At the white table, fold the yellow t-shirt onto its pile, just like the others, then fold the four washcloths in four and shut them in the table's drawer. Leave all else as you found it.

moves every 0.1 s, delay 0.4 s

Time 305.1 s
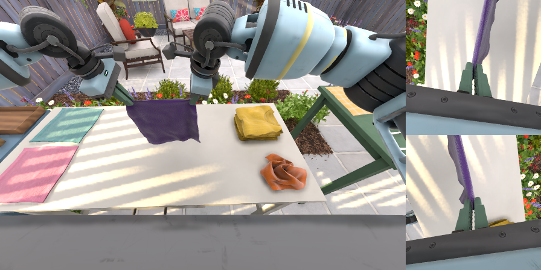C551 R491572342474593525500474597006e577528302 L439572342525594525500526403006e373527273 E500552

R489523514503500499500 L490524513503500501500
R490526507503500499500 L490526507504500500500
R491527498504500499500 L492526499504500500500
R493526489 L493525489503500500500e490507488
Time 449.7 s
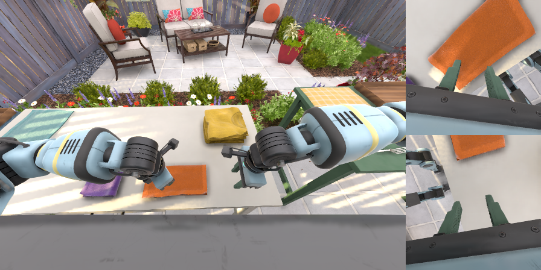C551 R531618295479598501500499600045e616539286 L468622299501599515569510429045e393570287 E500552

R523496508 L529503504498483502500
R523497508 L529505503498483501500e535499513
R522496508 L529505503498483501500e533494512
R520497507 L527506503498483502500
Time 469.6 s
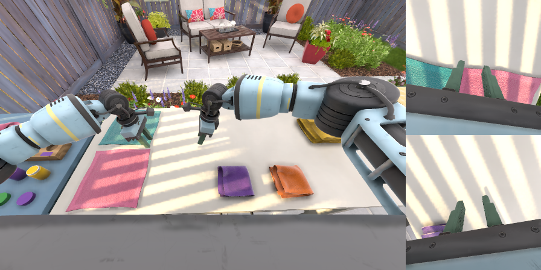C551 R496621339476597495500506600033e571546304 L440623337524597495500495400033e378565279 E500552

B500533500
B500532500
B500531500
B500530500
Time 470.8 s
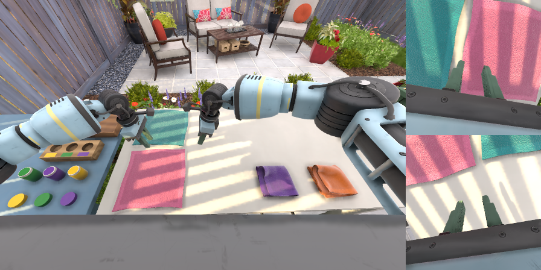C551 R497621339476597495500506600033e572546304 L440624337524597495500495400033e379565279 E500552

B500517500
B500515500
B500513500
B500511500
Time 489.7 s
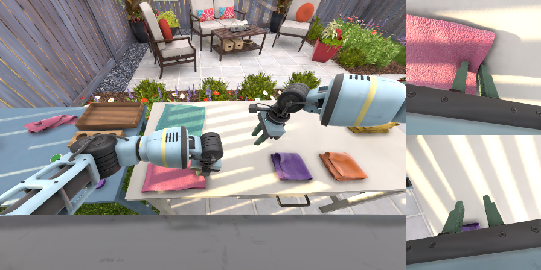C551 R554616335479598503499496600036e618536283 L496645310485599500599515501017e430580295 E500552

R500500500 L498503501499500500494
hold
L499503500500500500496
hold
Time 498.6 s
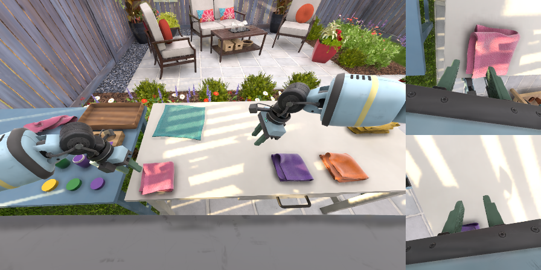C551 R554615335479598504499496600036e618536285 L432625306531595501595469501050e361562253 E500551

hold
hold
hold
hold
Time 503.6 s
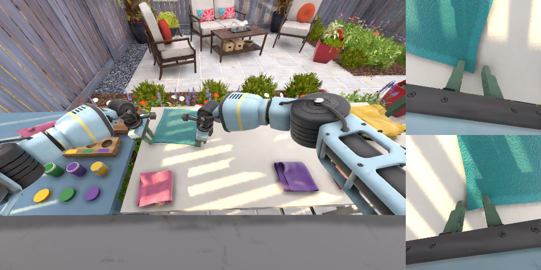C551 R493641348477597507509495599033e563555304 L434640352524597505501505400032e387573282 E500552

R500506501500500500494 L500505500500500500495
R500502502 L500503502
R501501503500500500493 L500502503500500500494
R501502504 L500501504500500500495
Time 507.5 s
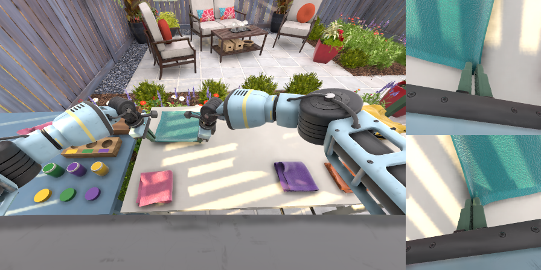C551 R496637349476597507508495600003e566553304 L438636351525597506501506400007e386571282 E500552

R504499500501497500500 L505499496500498500500
R508498500501495500500 L509498492501496501500
R513496500502493500500 L514497487502495501500
R517496500502491500500 L518496484503494500500
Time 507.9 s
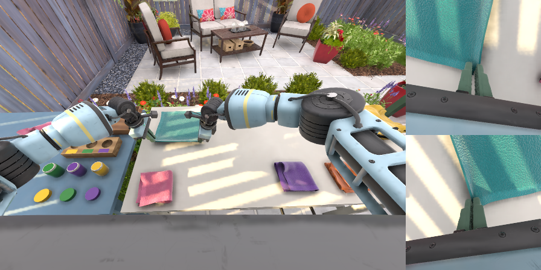C551 R496637349476597507508495600003e567553304 L438636350525597506501506400007e386571282 E500552

R519496499503490500500 L521496483503493500500
R519496499503490500500 L521496482502493500500
R519496499503490500500 L521496482502492500500
R519496499502490500500 L521497483503493500500
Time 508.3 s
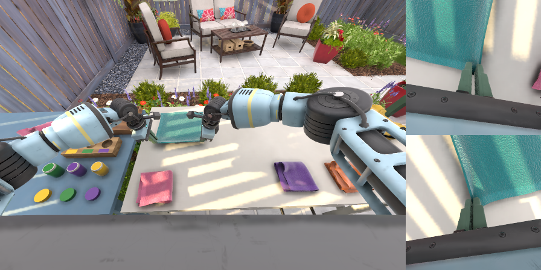C551 R500636349475597507499492600003e572552304 L443635346523597509507508401007e384571280 E500552

R520497498502491500500 L522498482502494500500
R520498497502493500500 L522498482502494500500
R521498496502495500500 L523498483502495500500
R522498494501496500500 L524498483501497500500
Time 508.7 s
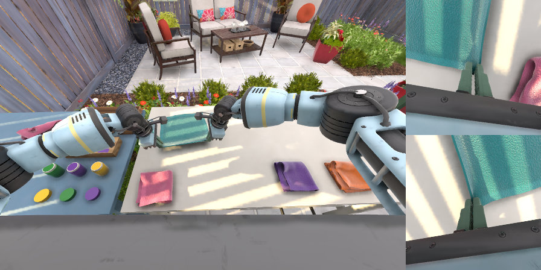C551 R508634349474596508484488598003e581550303 L452633339522596516518512402007e384572279 E500552

R523499491500496500500e522494493 L525498483500497500500
R523499489500497500500e522493492 L526498483501497500500
R522499488501497500500 L524498483501497501500
R521498487501497500500 L523498483501497501500
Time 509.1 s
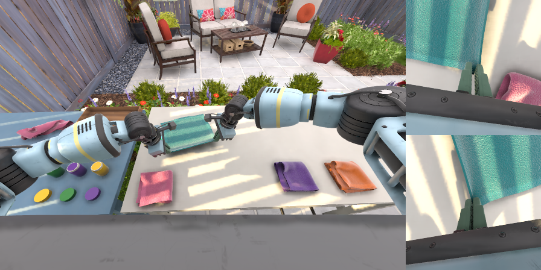C551 R517633347473596508475485596003e590549300 L462632331520596520525515404007e386575280 E500552

R519500485501497500500 L520500483500497500500
R518499485501497501500 L517499483501498500500e510504505
R516500484500500500500 L514500483500500500500e508502504
R515501482499503500500 L512500483499503500500
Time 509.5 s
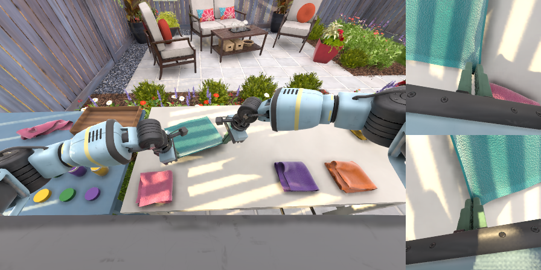C551 R527632342473596508470484594003e600546296 L473631324518596523530516406007e392578283 E500552

R513501478499504500500 L511500483499504500500
R513501476499505500500 L510501483499504500500
R513500474499505499500 L509501483499505500500
R512501472499505499500e515496488 L508501483499505500500
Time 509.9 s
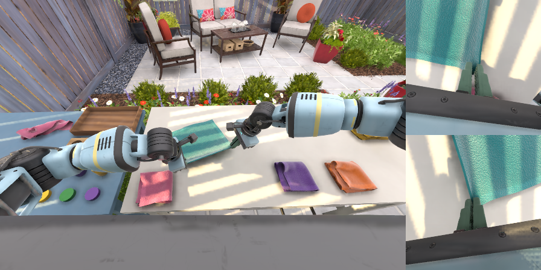C551 R535632335472596508469483593003e608545291 L480631316518596523531517406007e396580284 E500552

R510501471499505500500e516494487 L507501483499505500500
R509501470498504500500 L506501483499505499500
R508501470498504499500 L505501483499505499500
R506501472499505499500 L503501482498505500500
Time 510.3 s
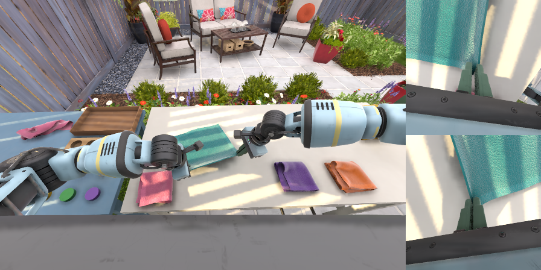C551 R540632324473596509476484596003e616544285 L484631309520596521524516404007e398581285 E500552

R504501472499505500500 L503501482498505500500
R504501472498505500500 L502501481498504500500
R504501472497504500500 L501501481498504500500
R503502471498504500500e508502491 L501501480498505500500
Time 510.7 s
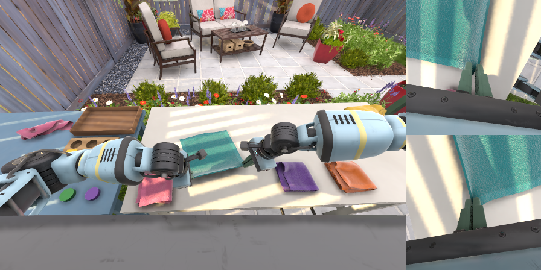C551 R544632311474596509482486597003e622543280 L487632301522596518517514403007e399583284 E500552

R502502471498505500500 L502501480498505500500
R502501472498505499500 L502501480498504500500
R502501471497504499500 L501501480498504500500
R502501472498504500500 L500501480498504500500
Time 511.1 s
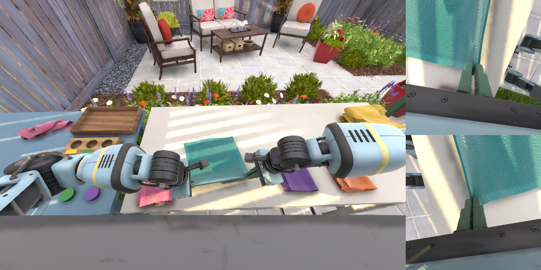C551 R546633299474596508489489599003e626545275 L488632293523596514511511401007e399584283 E500552

R501501477498504500500 L500500484498503500500
R501501483 L500500488499502500500
R500500491499501500500 L500500494499502500500
hold
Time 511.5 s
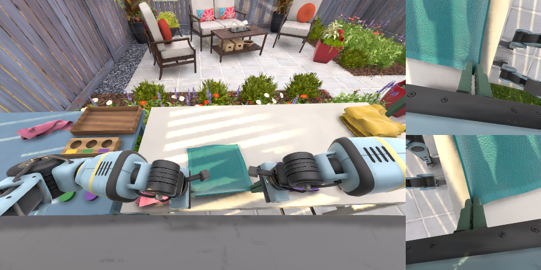C551 R546633286476597507496492600003e629548271 L489633284524597509504509400007e399586282 E500552

hold
hold
hold
R500495503 L500495502
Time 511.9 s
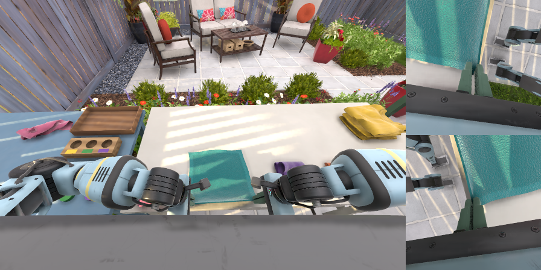C551 R547633280476597506499493600003e630549270 L489633280525597507501507400007e399586282 E500552

R500489507e499489502 L499489504e500491506
R500483512499500500500 L499483507499500500500
R499481516498500500500 L499480510498500500500
R499482519497500500500 L498482513497500501500
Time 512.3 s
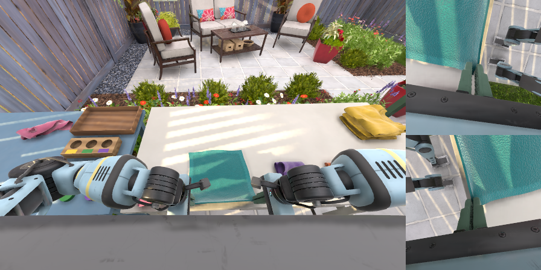C551 R547632281476597506499493600003e630549270 L489632280524597507501507400007e399586282 E500552

R499484520 L498485516
R499488521497500499500 L498488518498500500500
R498491523497500499500 L498490520497500500500
R498492525497500500500 L498492522496500500500
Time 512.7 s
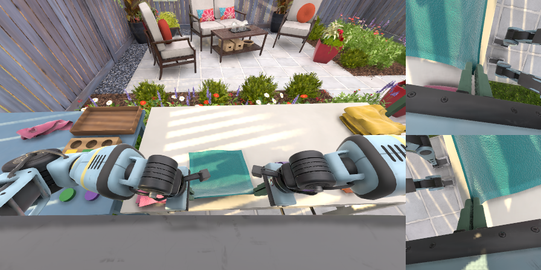C551 R546625287475597504499496600003e629542271 L488624284524597504501504400007e399581285 E500552

R499493527497500500500e491492510 L499493525496500500500
R499494527496500500500 L499495526497500500500
R498496527496500500500 L498497525497500500500
R498499526496501500500 L498499525496500500500
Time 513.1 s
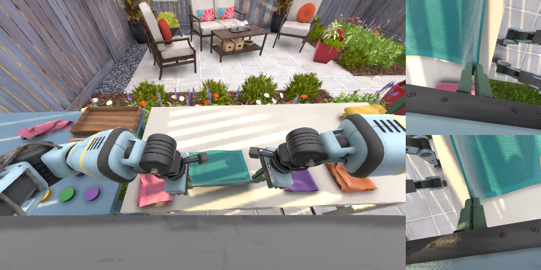C551 R545620297476597500499500600003e627539274 L488619293524597500501500400007e398576287 E500552

R498502526495500499500 L498501524495500501500
R498505525494500499500 L498505523494500501500
R498507525494500500500 L498507524494500500500
R498509525495500500500 L498509523495500500500
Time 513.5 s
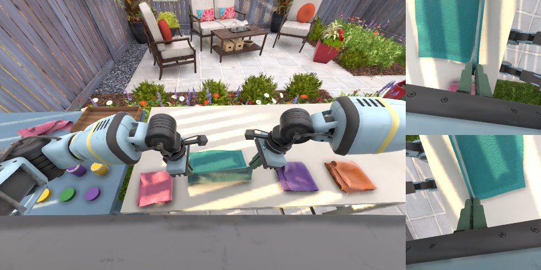C551 R545619309476597494499506600003e622538280 L487618304525597494501494400007e399574289 E500552

R499510524495500500500e482506515 L499510522495500500500
R500511521494500500500 L500512520494500500500
R500513520494500500500 L499513520494500500500
R500516519494500499500 L500515518494500500500
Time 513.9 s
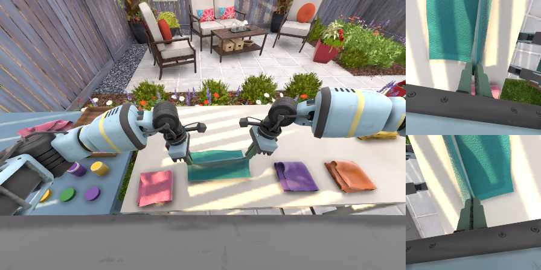C551 R544622320476596485499515599003e615541286 L486621314524596485501485401007e403574291 E500552

R500518517494500499500 L500518517494500501500
R500518515494500500500 L500519515495500501500
R500517513495500500500 L500517513495500500500
R500516511496500500500 L500516511496500500500
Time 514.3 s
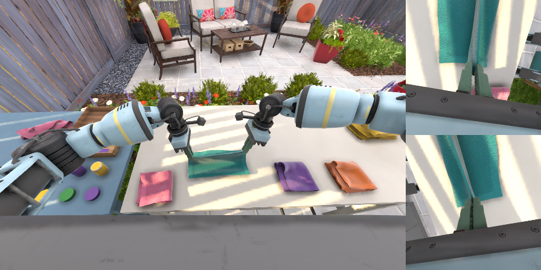C551 R544627329476594476499525597003e607545292 L486626323525594476501475403007e409575293 E500552

R500515509 L500515509497500500500
R500512507498501500500 L500512506498500500500
R500508504 L500509504
R500505502
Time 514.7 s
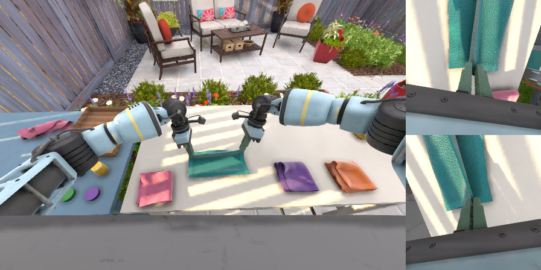C551 R543635335476592468499532595003e598552296 L486634329525592469501468405007e416577294 E500552

hold
hold
hold
R500502502 L500503504
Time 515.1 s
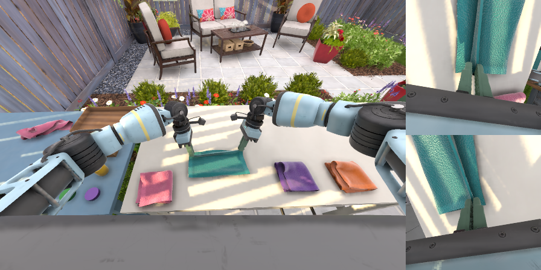C551 R543639337476591467499534594003e595555297 L486638331525591467501466406007e419578294 E500552

R500504504500499500510 L501505507500500500510
R500503505500499500508 L501503506500500500504
R500500504500500500517 L500500505500500500511
R500498503 L500498504
R500498504500500499524 L500498504500500500515
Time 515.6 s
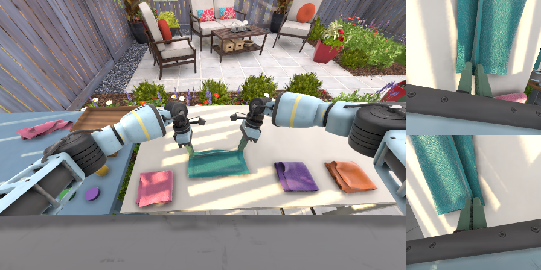C551 R543639338476591467499534594003e594556297 L486639332525591467501466406007e420578295 E500552

R500498506 L500497505
R500497507500500500510 L500497506500500500510
R500497507 L500497507
R500497508 L501497509501500500503
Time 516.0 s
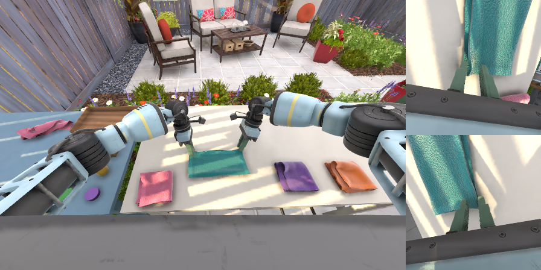C551 R544639339476591467499534594030e592556298 L486638334525591467501466406030e422578295 E500552

R500497510502500500503 L500496511502500500500
R500495511504500500500 L500495511504500500500
R500488506507500500500 L500488506507500500500
R500480499510500500500 L500481498510500500500
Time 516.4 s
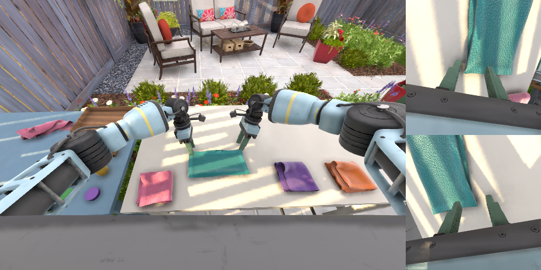C551 R544638342476591467499534594045e590557299 L486637337525591467501466406048e424576296 E500552

R500476494512500500500 L499477494512500500500
R500478493511500500500e525476490 L500478494511500500497
R500487496506500500497e513485494 L500487497506499500500
Re504495498 L500497499501500500497
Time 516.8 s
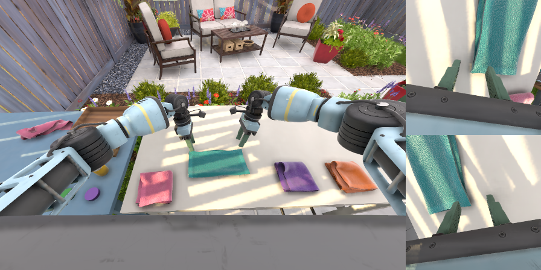C552 R544634345476594474499526596048e594552298 L486633340525594475501474404048e420574296 E500552

R500501501500500501500 L500501500
L500500500500500500500
R500499500500500500500
hold
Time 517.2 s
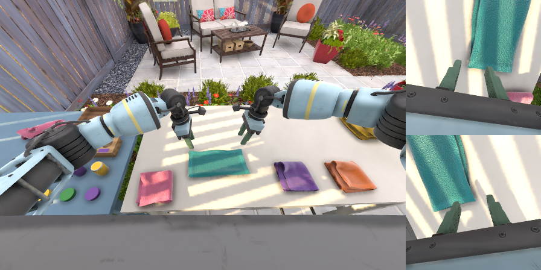C551 R543627344477596486499514599045e601546296 L486626338525596487501486401045e414572296 E500551

hold
hold
hold
R496499498501503499500 L496499499
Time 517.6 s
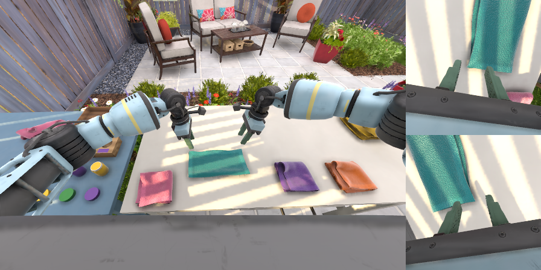C551 R543627344476596486499514599045e601546295 L486626338524596487501486401045e414572296 E500552

R491497495501507498500 L490497498
R486495493502512497500 L483495496501500500500
R482495492503515497500 L480495495502500501500
R481496492503515496500 L478495494
R481497492502516496500 L478495494501500501500
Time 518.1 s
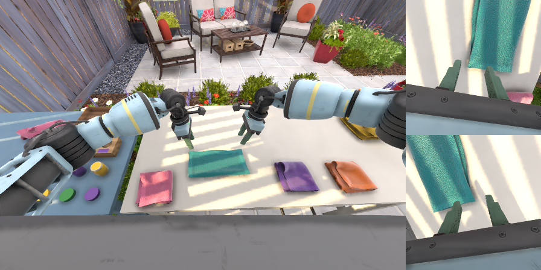C551 R542626343477596488502513599045e601544295 L485626338524596487501486401045e412572295 E500552

R480496492502516496500 L478495495
R480497492503516496500e485485506 L478495495501500501500
R480498492503516496500 L478495494
R480498492503516496500 L479495494501500501500
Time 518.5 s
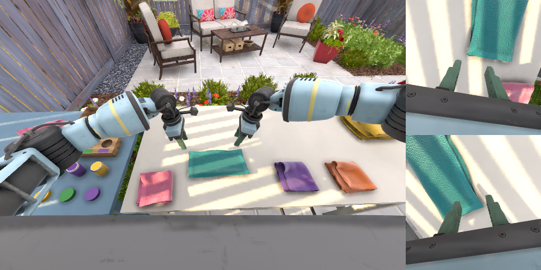C551 R535625340480598496524509597045e599540296 L476623335523597489501488401045e403570292 E500552

R480498492503516496500 L479495494
R480498492502516496500 L479495494502500500500
R480500492502516496500 L478496493
R479500492503516496500 L478497493501501501500
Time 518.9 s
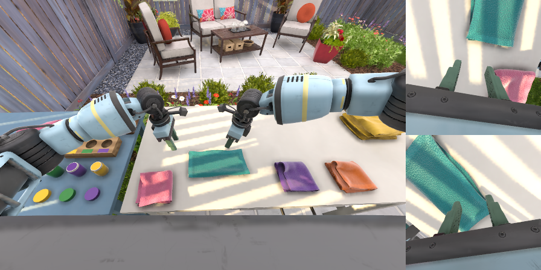C551 R526623336487599504547503588045e592534299 L466621333522597491501490401045e394569288 E500552

R478500492502516496500 L478497493501501501500
R477500492500516497500e470496505 L478496493501500501500
R475501491499517498500 L475496492501500501500
R473501490499517498500 L474496491502500501500
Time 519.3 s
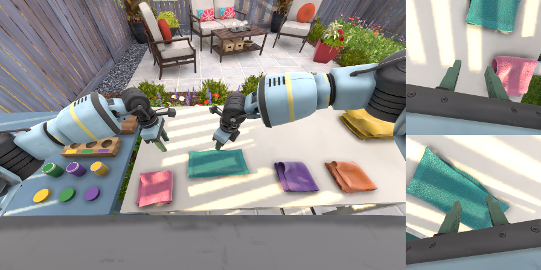C551 R517623333495599511567496574045e581531302 L457619330522597493501492400045e386567283 E500552

R472503489498517498500 L473496490
R471503489498516498500 L472496490501500501500
R471504490498516497500 L473497490501500501500
R472505491498516497500 L475497490502500501500
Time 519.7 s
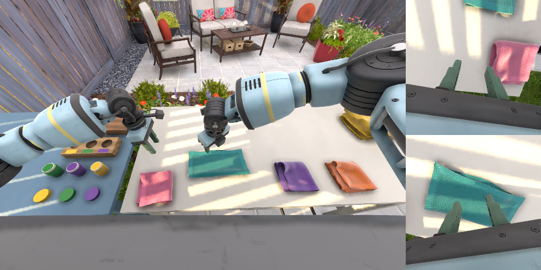C551 R507623329502599511583492555045e568530304 L447617326520598495501494400045e378565276 E500552

R474506491498516498500 L478497491
R477506492499517498500 L480498493501500501500e488491485
R482506494499516498500 L485499495501500501500
R486508496499515498500 L489498496501500501500
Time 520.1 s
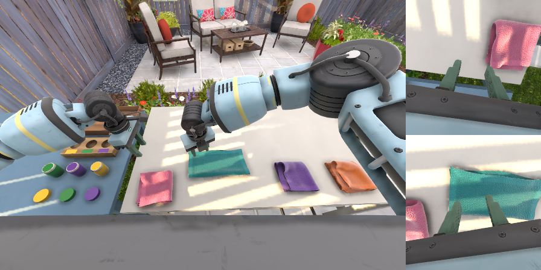C551 R494625325508599507594490534045e553534304 L435616322519598497501497400045e370562268 E500552

R491512498499512498500 L494500497501500501500
R494516499499507499500
R497517500
R499515500
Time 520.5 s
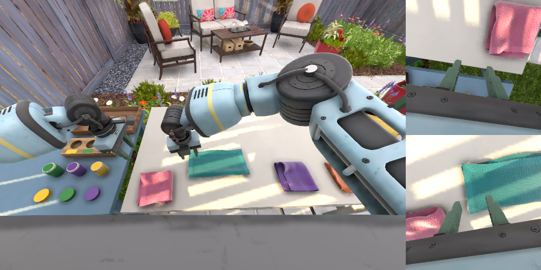C551 R485628322513599502599487510045e543539303 L427615319518598499501499400045e366560262 E500552

R500509500
hold
hold
R502502500
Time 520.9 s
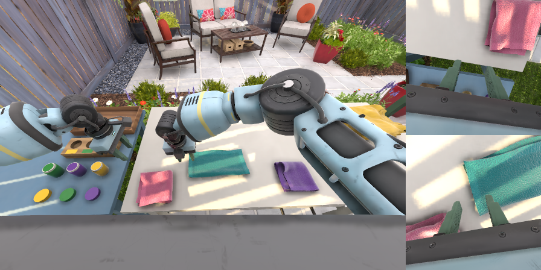C551 R482634321515599500599485501045e539544302 L426615319517598500501500400045e365560262 E500552

R503505500
R505509500e504509501
R505510500e506513501
R504511500
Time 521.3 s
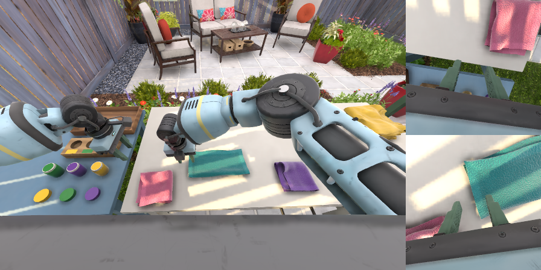C551 R483636321514599500599486501045e540545302 L426615319517599500501500400045e365560262 E500552

R502511501 L500500500
R501510500
R500509500
R500507500
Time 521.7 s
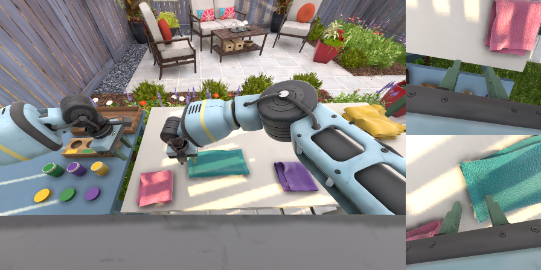C551 R485640321514599500599486501045e541549302 L426615319517599500501500400045e365560262 E500552

R500505500500500499496
R502502500
R503501500500500500494
R505501500
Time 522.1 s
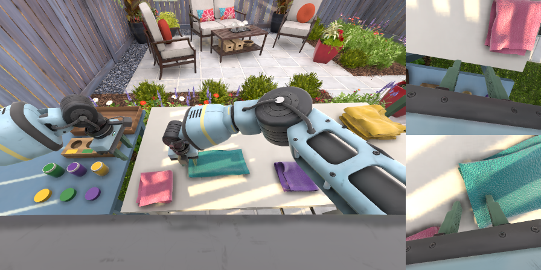C551 R485644321515599500599485501045e541552302 L426615319517599500501500400045e365560262 E500552

R505501500500500500495
R504501500
R503501500500500500495
R503502501
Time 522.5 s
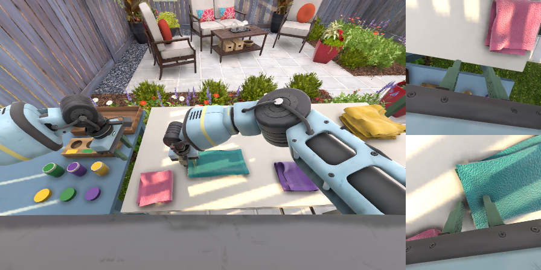C551 R486645321515599500599485501036e541552302 L426615319517598500501500400045e365560262 E500552

R503502500500500500495
R504502500
R503502500500500500495
R504502500
